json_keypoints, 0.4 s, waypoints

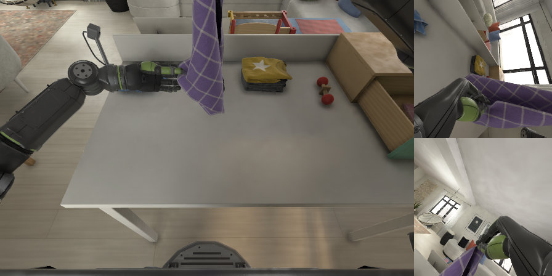R 522 -16 1325, 76 34 -55, 50 22 84, 0, tips 14 44 124, 22 49 125, 6 50 125, -13 47 122, -28 49 109. L 525 68 1077, -26 -95 18, -80 32 52, 0, tips 14 -48 122, 23 -52 126, 4 -49 127, -12 -47 122, -28 -49 109. Base. Head 0 54. Camera 97 1 1376, 59 0 -81, 0 -100 0
{"right": {"points": [430.3, -56.7, 1390.9, 517.1, -17.8, 1317.1, 527.0, -13.3, 1333.8], "thumb": [14.3, 43.6, 123.9], "index": [21.8, 48.9, 125.2], "middle": [6.2, 50.0, 125.1], "ring": [-12.7, 47.1, 121.7], "little": [-28.0, 49.3, 109.5]}, "left": {"points": [556.2, 182.1, 1055.3, 516.6, 71.6, 1082.2, 532.5, 65.2, 1071.9], "thumb": [13.9, -47.7, 122.0], "index": [22.9, -51.9, 126.2], "middle": [3.6, -49.0, 127.0], "ring": [-12.5, -46.8, 121.9], "little": [-27.9, -49.4, 109.3]}, "base": [0.0, 0.0, 0.000], "head": [0.000, 0.942]}

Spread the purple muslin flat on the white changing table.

{"right": {"points": [437.4, -67.8, 1382.8, 524.9, -29.2, 1309.5, 535.0, -24.7, 1326.9], "thumb": [21.3, 84.6, 97.2], "index": [17.4, 23.2, 110.6], "middle": [4.7, 37.2, 117.8], "ring": [-12.7, 47.2, 121.8], "little": [-27.9, 49.3, 109.5]}, "left": {"points": [557.7, 197.8, 1076.7, 524.8, 82.7, 1089.8, 543.4, 78.5, 1083.8], "thumb": [21.8, -83.7, 98.1], "index": [17.2, -23.5, 110.8], "middle": [5.7, -33.9, 118.2], "ring": [-12.5, -46.7, 121.9]}, "base": [-0.1, 0.1, 0.000]}
